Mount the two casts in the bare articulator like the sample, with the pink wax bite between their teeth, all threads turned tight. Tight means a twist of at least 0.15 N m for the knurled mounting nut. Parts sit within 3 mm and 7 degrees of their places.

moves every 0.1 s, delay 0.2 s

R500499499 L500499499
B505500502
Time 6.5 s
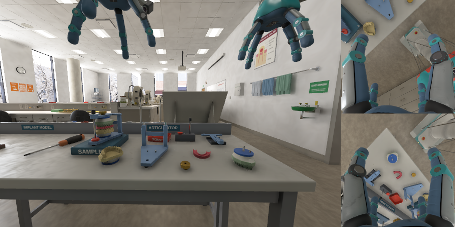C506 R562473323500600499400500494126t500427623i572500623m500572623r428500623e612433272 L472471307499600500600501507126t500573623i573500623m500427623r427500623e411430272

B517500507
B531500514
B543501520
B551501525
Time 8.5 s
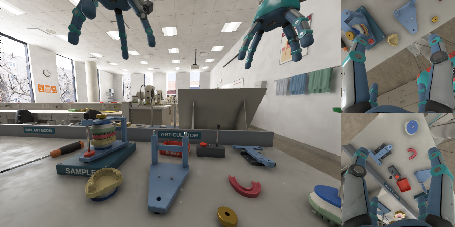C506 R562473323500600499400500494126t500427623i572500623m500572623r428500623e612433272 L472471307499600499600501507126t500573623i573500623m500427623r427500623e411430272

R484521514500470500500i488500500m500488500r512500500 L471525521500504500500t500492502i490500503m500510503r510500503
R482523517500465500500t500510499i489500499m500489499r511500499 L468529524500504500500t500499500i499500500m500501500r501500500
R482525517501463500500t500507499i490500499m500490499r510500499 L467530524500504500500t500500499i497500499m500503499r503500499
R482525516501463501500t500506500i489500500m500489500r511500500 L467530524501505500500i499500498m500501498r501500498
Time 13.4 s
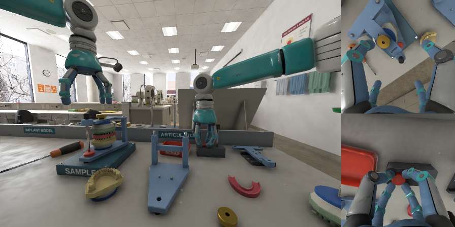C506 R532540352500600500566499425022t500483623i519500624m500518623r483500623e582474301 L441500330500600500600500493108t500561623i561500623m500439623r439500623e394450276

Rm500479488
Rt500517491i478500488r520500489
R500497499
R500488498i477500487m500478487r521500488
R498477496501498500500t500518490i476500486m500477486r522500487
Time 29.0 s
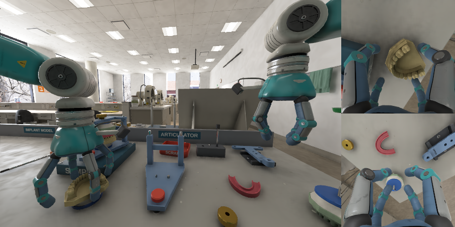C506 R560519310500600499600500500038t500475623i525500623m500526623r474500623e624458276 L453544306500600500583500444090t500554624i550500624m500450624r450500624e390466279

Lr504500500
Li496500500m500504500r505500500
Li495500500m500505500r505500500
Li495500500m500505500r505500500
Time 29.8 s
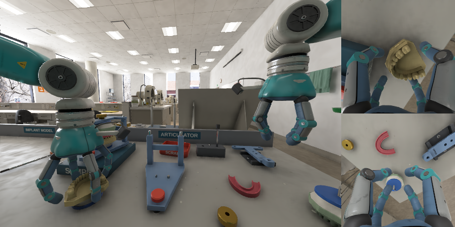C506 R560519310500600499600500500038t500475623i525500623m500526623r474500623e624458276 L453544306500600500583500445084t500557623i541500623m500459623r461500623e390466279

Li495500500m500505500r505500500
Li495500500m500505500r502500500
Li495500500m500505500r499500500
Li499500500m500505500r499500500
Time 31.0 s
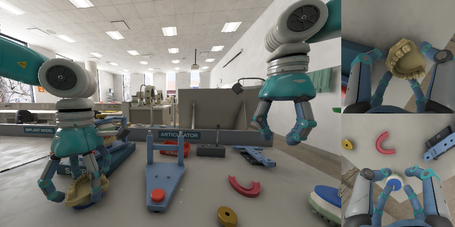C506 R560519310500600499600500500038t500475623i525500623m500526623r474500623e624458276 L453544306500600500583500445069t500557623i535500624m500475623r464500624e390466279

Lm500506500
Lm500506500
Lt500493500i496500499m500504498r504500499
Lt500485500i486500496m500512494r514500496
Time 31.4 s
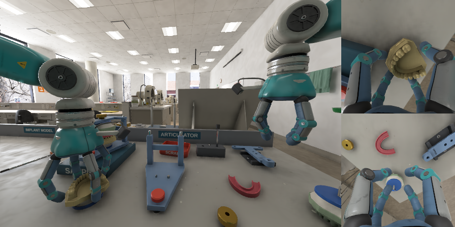C506 R560519310500600499600500500038t500475623i525500623m500526623r474500623e624458276 L453544306500600500583500445062t500557623i534500624m500481624r464500624e390466279

Lt500479498i478500492m500519488r522500492
Lt500477498i475500490m500524485r524500491
Li477500491m500522486r520500492
Lm500521487r518500493
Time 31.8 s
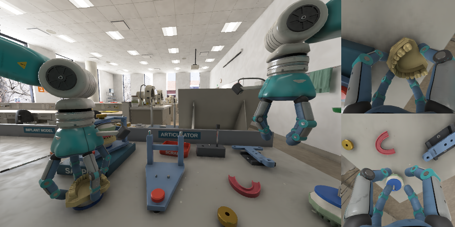C506 R560519310500600499600500500038t500475623i525500623m500526623r474500623e624458276 L453545306500600500583500445055t500553623i530500622m500485622r470500622e390466279

Lr518500494
Lm500520488
L501496500
L503487500500496500500
L506478500500492500500
L511477500500484500500
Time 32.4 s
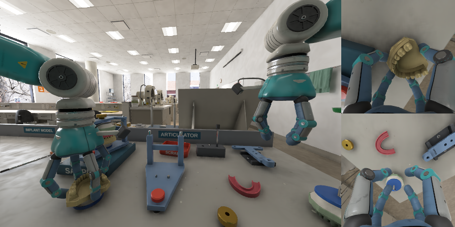C506 R560519310500600499600500500038t500475623i525500623m500526623r474500623e624458276 L453544306500600500584500445054t500553623i530500622m500485622r471500622e390466279

L516480500500476500500e512486504
L520483500500470500500
L521487501500468500500
L522490501499467500500
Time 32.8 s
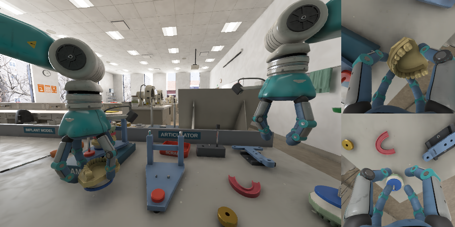C506 R560520310500600500600500500038t500475623i525500623m500526623r474500623e624458276 L458535306500600500595500470054t500553623i530500622m500485622r471500622e393462280

L522491501499467500500i478499491m501520488r518499493
L522492500500467500500i478499491m501520489r518499493
L522492500500467500500i478499491m501520489r518499493e521492506
L522493500500467499500i478499491m502520489r518499493e522491505
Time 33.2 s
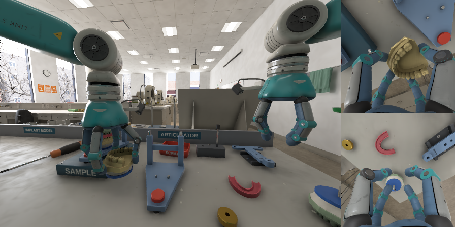C506 R560520310500600499600500500038t500475623i525500623m500526623r474500623e624458276 L468532307500600500598500519054t500553623i530500622m500485622r471500622e401459283

L522493501500467499500i478499491m502520488r518499493
L522493501500467500500i478499491m502520488r518499493
L522492501500467500500i478499491m502520488r518499493
L521493500500467500500i478499491m502520489r518499493
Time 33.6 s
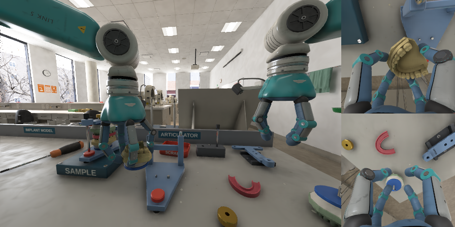C506 R560520310500600499600500500038t500475623i525500623m500526623r474500623e624458276 L476530308500600500582500558054t500553623i530500622m500485622r471500622e410455286

L521494500500467500500i478499491m502519489r518499493
L522495501500466500500i478499491m502519489r518499493
L522497501500467500500i478499491m502519489r518499493
L521505501500469499500i478499491m502519489r518499493
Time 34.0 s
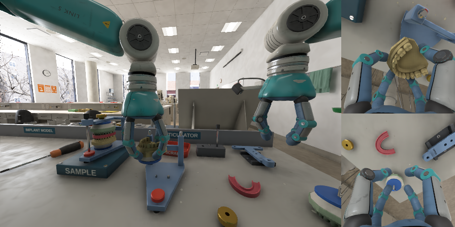C506 R560520310500600500600500500038t500475623i525500623m500526623r474500623e624458276 L485528308500600500545500589054t500553623i530500622m500485622r471500622e420453287

L518512500500473499500i478499491m502519489r518499493
L511520500500482500500i478499491m503519489r518499493
L505523500500492500500i478499491m503519489r518499493
L501515499i478498491m503519489r518498493
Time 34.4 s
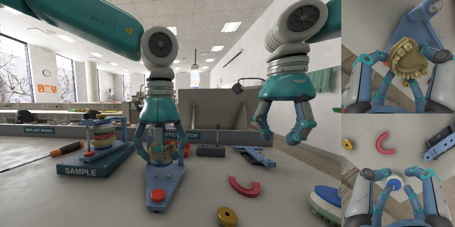C506 R560520310500600500600500500038t500475623i525500623m500526623r474500623e624458276 L495531309500600500497500600055t500553623i530500622m500485622r471500622e429453288

Li478498491m503519489r518498493
L500498499501500500500i478498491m503519489r518498493
Li478498491m503519489r518498493
Li478498491m503519489r518498493
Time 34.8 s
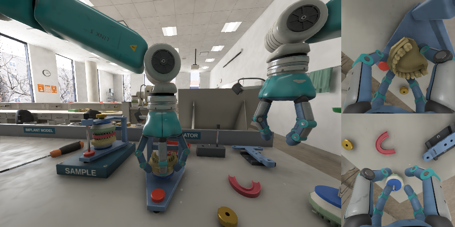C506 R560520310500600499600500500038t500475623i525500623m500526623r474500623e624458276 L495537309500600500493500600055t500553623i530500622m500485622r471500622e431457289

Li478498491m503519489r518498493
L500500499500498500500i478498491m503519489r518498493
L499503500500497500500i478498491m503519489r518498493
L499505500i478498491m504519489r518498493
L500505499i478498491m504519489r518498493
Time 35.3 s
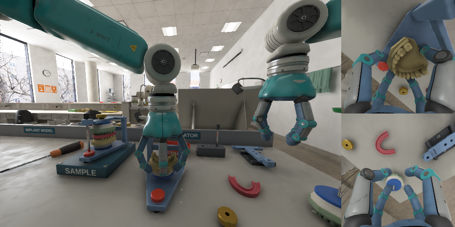C506 R560520310500600500600500500038t500475623i525500623m500526623r474500623e624458276 L495538309500600500491500600055t500553623i530500622m500485622r471500622e431457289

L500504499i478498491m504519489r518498493
L500503499i478498491m504519489r518498493
L500503499i478498491m504519489r518498493
Li478498491m504519489r518498493
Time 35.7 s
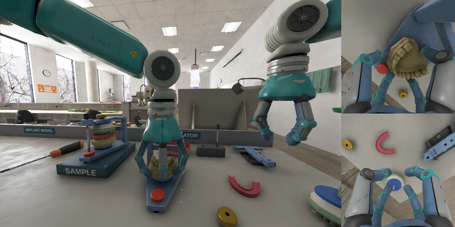C506 R560520310500600500600500500038t500475623i525500623m500526623r474500623e624458276 L495540309500600500491500600054t500553623i530500622m500485622r471500622e432458290

Li477498491m504519489r517498493
Li477498492m504519490r517498494
Rt500499500i501500501r499500500 L500499500t500478498i477498491m504519490r517498494
Rt500493502i511500503m500507502r490500502 Li477498491m504519490r517498494
Rt500478504i535500503m500522504r470500503 Li477498491m504519489r517498493
Rt500464503i557500494m500535503r450500497 Li477498491m504519489r518498493
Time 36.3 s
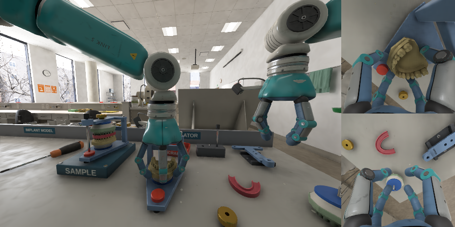C506 R560520310500600500600500500038t500474623i526500623m500526623r474500623e624458276 L495541309500600500491500600055t500553623i530500622m500485622r471500622e432458290

Rt500463499i559500484m500538499r445500489 Li477498491m504519489r517498493
Rt500472496m500530496r460500486 Li477498491m504519489r517498494
Rt500485496r479500489 Li477498491m504519489r517498494
Rt500493498i510500492r490500493 Li477498491m504519489r517498494
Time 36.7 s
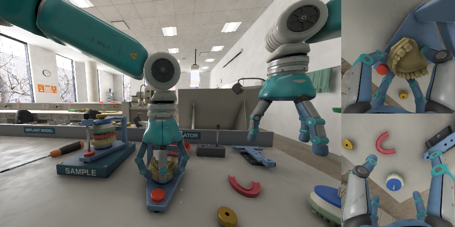C506 R560520310500600500600500500109t500438626i581500619m500560627r423500622e624458276 L495541309500600500491500600055t500553623i530500622m500485622r471500622e432458290

Ri504500497r493500495 Li477498491m504519489r517498494
Ri503500498r494500495 Li477498491m504519489r517498494
Lt500484499i482498494m502515493r513498496
Rr497500497 Lt500495500i494499499m501505498r505499499
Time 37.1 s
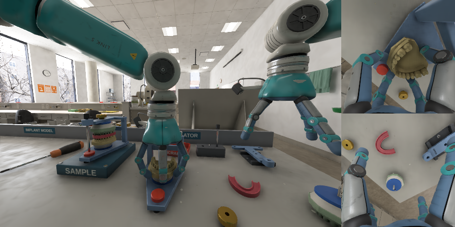C506 R560520310500600500600500500126t500427623i595500609m500572624r410500614e624458276 L495541309500600500491500600055t500553623i530500622m500485622r471500622e432458290

L500498500t500501500i501500500m500499500r499500500
Lt500502500i502500500m500498500r498500500
Lt500503500i503500500m500497500r497500500
Lt500504500i503500500m500496500r496500500
Lt500510500i521500500m500479500r478500500
